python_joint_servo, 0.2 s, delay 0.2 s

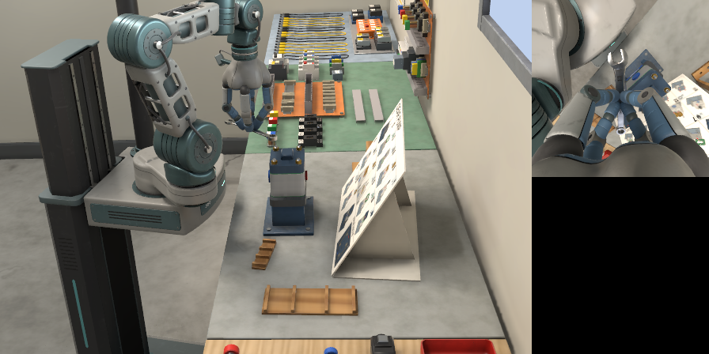R joints 42 -107 -28 127 1 82 53, 267 65 1076, 0 0 -100, 98 19 0, 9, tips 0 -15 158, 12 0 159, 0 13 158, -13 0 158. Torso joints 585. Base. Camera 767 -1436 1713, -27 86 -44, 96 27 -5
arm.servo_j([0.741, -1.873, -0.496, 2.213, 0.010, 1.424, 0.926])
arm.gripper.move(0.009)
arm.move_thumb(0.000, -0.015, 0.158)
arm.move_index(0.012, 0.000, 0.159)
arm.move_middle(0.000, 0.013, 0.158)
arm.move_ring(-0.013, 0.000, 0.158)
torso.move(0.585)
base.move(0.000, 0.000, 0.000)

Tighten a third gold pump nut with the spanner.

arm.servo_j([0.577, -1.819, -0.457, 2.165, 0.010, 1.433, 0.336])
arm.gripper.move(0.000)
arm.move_thumb(0.000, 0.000, 0.150)
arm.move_index(-0.013, 0.000, 0.143)
arm.move_middle(0.000, -0.009, 0.145)
arm.move_ring(0.011, 0.000, 0.144)
